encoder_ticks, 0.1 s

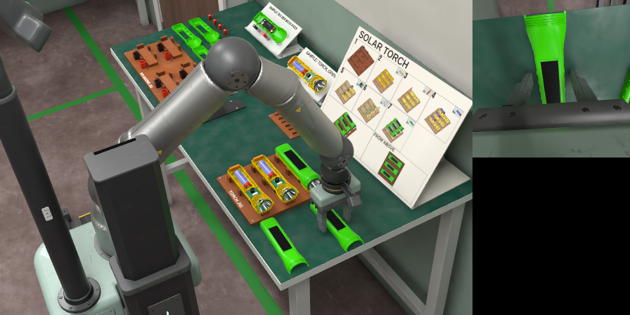R joints 114 40 10 111 -13 30 -96, -89 -464 14, 0 0 -100, -2 100 0, 59. Torso joints 492. Camera -1019 140 1206, 70 -28 -66, -44 -90 -9
3343,2502,2165,3310,1899,2392,961,59,492

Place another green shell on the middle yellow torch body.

3343,2503,2166,3310,1897,2392,958,32,492
